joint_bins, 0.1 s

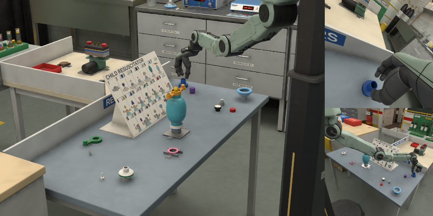R joints 22 52 36 8 -53 -13, 837 -263 71, -1 0 -100, 98 -20 -1, 38, tips 19 28 148, 30 84 150, 8 85 150, -13 48 80. Torso joints 591. Base. Camera -1031 1616 994, 68 -62 -39, -68 -73 -2

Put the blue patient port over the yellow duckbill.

128 130 121 129 133 127 83 128 128 128 128 128 128 128 128 128 128 128 128 128 128 128 128
